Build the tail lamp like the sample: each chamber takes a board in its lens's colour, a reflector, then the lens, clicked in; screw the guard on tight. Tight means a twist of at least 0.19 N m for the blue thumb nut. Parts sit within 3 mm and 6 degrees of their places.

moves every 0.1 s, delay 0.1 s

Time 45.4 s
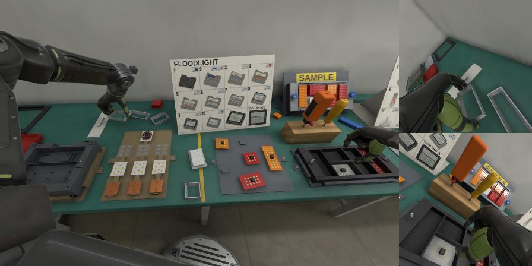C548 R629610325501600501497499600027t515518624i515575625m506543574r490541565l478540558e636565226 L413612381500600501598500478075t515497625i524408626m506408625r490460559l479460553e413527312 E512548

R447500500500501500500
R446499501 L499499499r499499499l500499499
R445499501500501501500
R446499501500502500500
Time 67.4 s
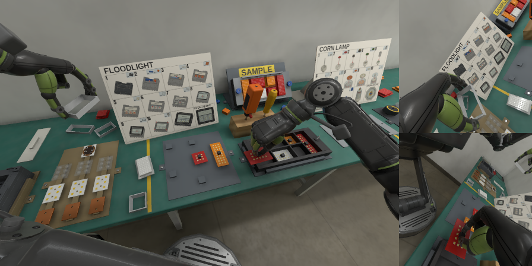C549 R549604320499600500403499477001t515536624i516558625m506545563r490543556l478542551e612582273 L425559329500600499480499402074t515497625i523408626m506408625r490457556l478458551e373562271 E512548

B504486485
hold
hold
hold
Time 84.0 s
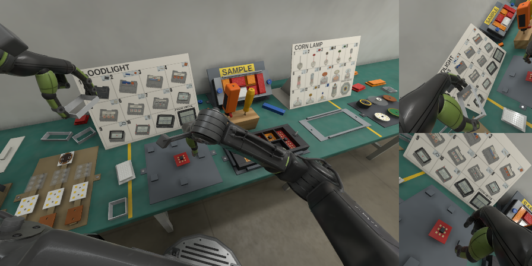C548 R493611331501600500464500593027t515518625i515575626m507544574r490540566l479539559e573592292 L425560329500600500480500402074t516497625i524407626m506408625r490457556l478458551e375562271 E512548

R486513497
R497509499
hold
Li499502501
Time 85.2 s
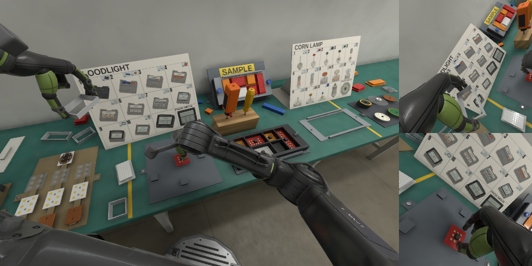C548 R486619329500600500461500592014t515526625i515566626m507544574r490540566l479539559e567596291 L426560329500600500480500402074t516497625i523407626m506408625r490457556l478458551e375562271 E512548

R499507498t500502500i500499500m499500500r499500500
R498508498t500501500m500500501r500500501
R499505498m500500501r500500501
hold
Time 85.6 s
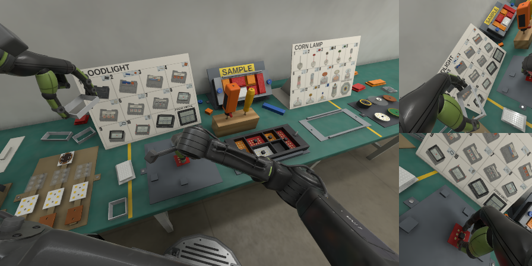C548 R485622328500600500461500592010t515529624i516565626m506543574r490540566l479539559e566598290 L426560329500600500480500402074t516497625i523407626m506408625r490457556l478458551e375562271 E512548

hold
R501499499500499500500t500505500i500495500
Lt499490500i500502500m501507500
R501499500t500505500i500494500
Rt500504500i501495500
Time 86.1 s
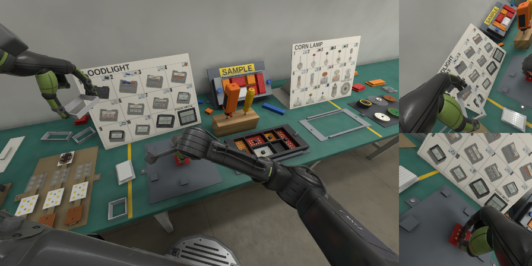C548 R485622328500600500461500592005t515533624i516561626m506543574r490540566l479539559e566598290 L426560329500600500480500402074t515497625i523407626m506408625r490457556l478458551e375562271 E512548

Rt500503499i501496499r500500499
R501497499t500507498i501492497m500500498r500500498l500500498
R501490499t501511496i502488495m500500497r500500497
R503481499i501490496m500500497r500500497l501500497
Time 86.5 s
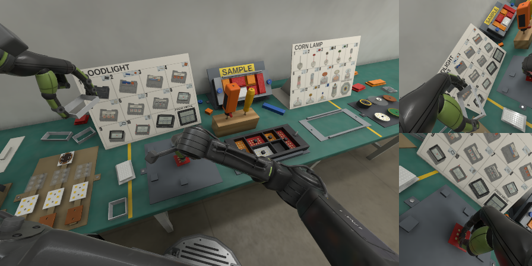C548 R485622328500600500461500592001t515535624i516557625m506544573r490540565l479539558e567598290 L426560329500600500480500402074t515497625i523407626m507408625r490457556l478458551e375562271 E512548

R512473500m500500497r500500497
R523468501499501501500m500500497r500500497l501500498
R537477503m500500497r500500497l500500498e527490501
R547488505499501500500
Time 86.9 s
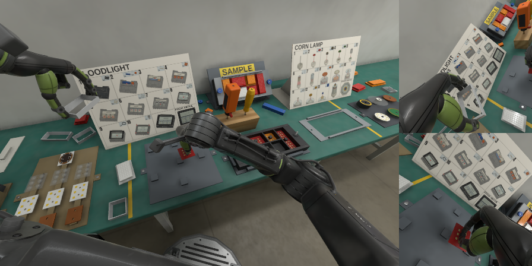C548 R492611329499600499461500592000t515535624i516557625m506544569r490540561l479539555e569594292 L426560329500600500480500402074t515497625i523407626m507408625r490457556l478458551e376562271 E512548

R551495505499501500500m500500497r500500497l500500498
R551498505499501501500
R551499505499501501500m500500497r500501498l500501498
R551498505499502500500
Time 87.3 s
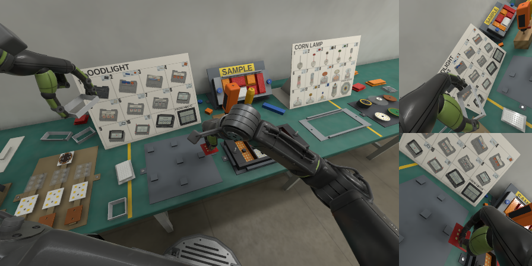C548 R514609332498600498463501593000t515535624i516557625m507544566r490540558l479540553e586593287 L425559329500600500480500402074t515497625i523407626m507408625r490457556l478458551e375561271 E512548

R551499505499502500500m500500497r500501499l500501499
R551499505499501501500
R552499505499501501500m500501498r499501499l500501499
R551499505499501500500
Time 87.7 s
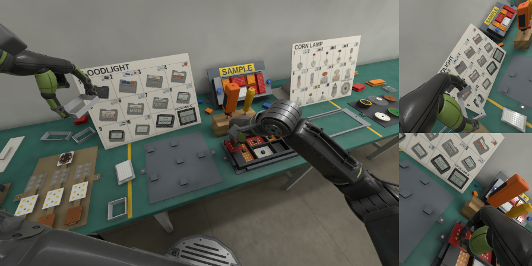C548 R536609334498600497465502594000t515535624i516558625m507544563r490541557l478541552e603592278 L425559329500600500480500402074t515497625i523407626m507408625r490457556l478458551e375562271 E512548

R551499506499502500500e528489477
R551498506r500502499
R552498505499501501500
R551499505499501501500 Lt501490501
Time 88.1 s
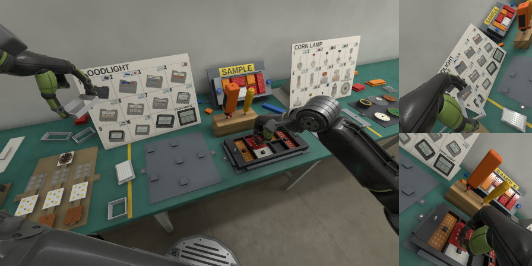C548 R558609337498600496467503594001t515535624i516558625m507545563r490542556l478542551e615588267 L425560329500600500480500402074t515497625i523407626m507408625r490457556l478458551e375562272 E512548

R550502505499502500500
R546506504499502500500
R531511503
R515514501
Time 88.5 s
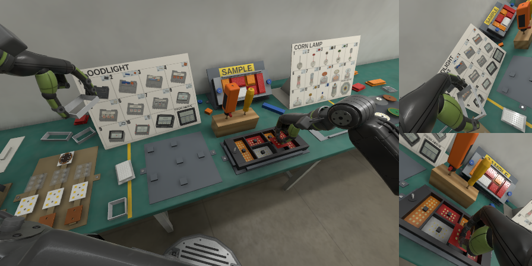C548 R578611340497600494469505595001t515535624i516558625m507545563r490543556l478542551e622585258 L425560329500600500480500402074t516497625i523407626m507408625r490457556l478458551e375562272 E512548

R505509500
hold
R500500499
hold
hold
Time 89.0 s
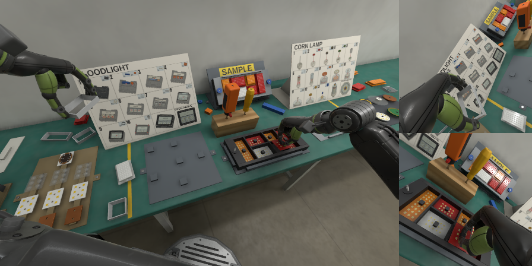C548 R580614340497600494469505595001t515535624i516558625m507545563r490543556l478542551e623586256 L425560329500600500480500402074t516497625i523407626m507408625r490457556l478458551e375562272 E512548

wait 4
R500500499500501500500
R500502500500502500500
R500504500500502500500
R501504501501502500500
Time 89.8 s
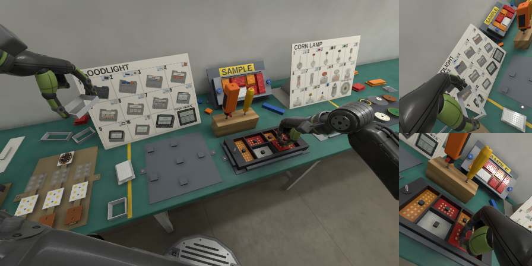C548 R580615340497600494471505595001t515535624i516558625m507545563r490543556l478542551e622586256 L425559329500600500480500402074t516497625i523407626m507408625r490457556l478458551e375562272 E512548

R502504502 Lt499491500i500502500m499508500
R502504503
R502504503
R501503500502500499500
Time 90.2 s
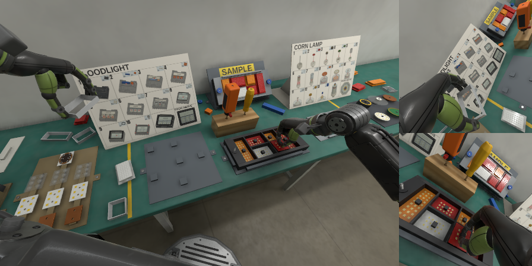C548 R580617341497600495472504596001t515535624i516558625m507545563r490543556l478542551e622587256 L425559329500600500480500402075t515497625i523407626m506408625r490457556l478458551e375562272 E512548

R500503497505500497500
R499504497506500497500
R500504498
R501505498
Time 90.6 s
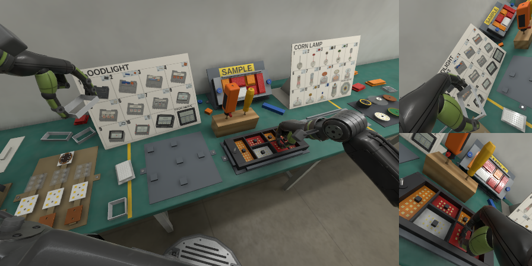C548 R580619341500600501472499596001t515535624i516557625m507545563r490543556l478542551e623589254 L425559329500600500480500402075t515497625i523407626m506408626r490457556l478458551e375562272 E512548

R501505499
R500505499
R500505499t502511497i501491498
R500505499
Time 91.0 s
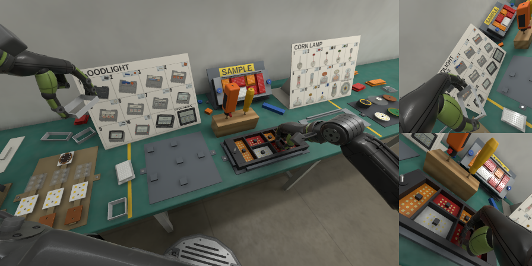C548 R580622341500600501472499596001t515535624i516557625m507545563r490543556l478542551e623589253 L425560329500600500480500402075t515497625i523407626m506408626r490457556l478458551e375562272 E512548

R501505499
Rt502509497i502489496
hold
R500499500
hold
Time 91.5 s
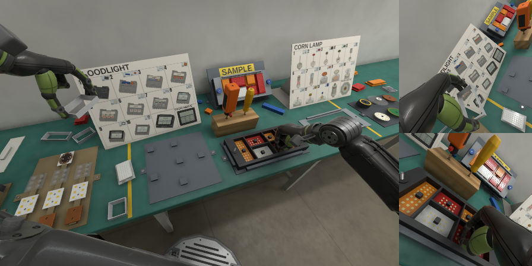C548 R580623341500600501472499596001t516535624i516557625m507545563r490543556l478542551e622590252 L425559329500600500480500402075t515497625i523407626m506408626r490457556l478458551e375562272 E512548

hold
hold
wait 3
R501499499 Le502503504
Le503508507
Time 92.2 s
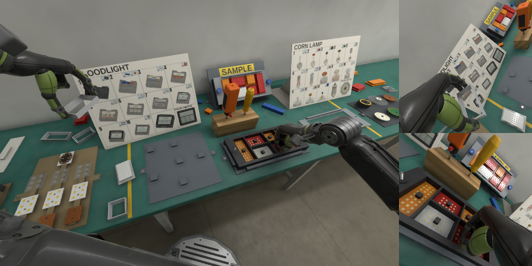C548 R580623341500600501472499596001t516535624i516557625m507545563r490543556l478542551e622590252 L425559329500600500480500402075t515497625i523407626m506408626r490457556l478458551e375562272 E512548

Ri501492497 Le505510510
Rt500504499i500496499 L504499490500504500500
R500498499t500499500i500501500 L508499478500509500500t498490500m501507499
R500495499t500497500i500503500 L516501467500513500500
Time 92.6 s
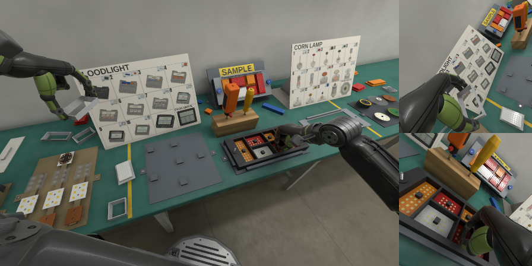C548 R580623341500600501472499596002t516535624i516558625m507545563r490543556l478542551e622590252 L426560326500600500476500403075t515497625i523407626m506408626r490457556l478458551e377567275 E512548

R500492499t500496500i500504500 L525503462499517500500
R500488499t500493500i499507500m500500502r500499502l500499502 L534507470499519500500
R501483499t500495500m500499507r500499504l500499503 L542511484499519499500t501490501
R504478498m500499505l501497504 L546514496498519499500
